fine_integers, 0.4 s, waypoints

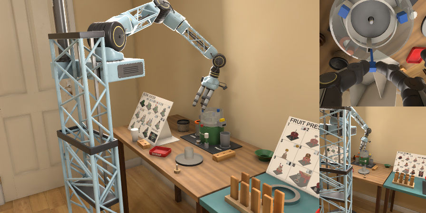R 703 -27 252, -20 27 -94, -91 -40 8, 7, tips 0 -17 175, 30 95 176, 0 14 178, -30 95 176. Camera -668 -1169 707, 64 73 -25, 74 -67 -5
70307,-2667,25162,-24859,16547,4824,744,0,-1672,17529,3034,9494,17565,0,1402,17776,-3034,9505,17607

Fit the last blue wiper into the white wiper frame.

70378,-2445,25069,-24860,16546,4824,0,0,64,16736,3034,9502,17557,0,-1374,16362,-3034,9557,17610
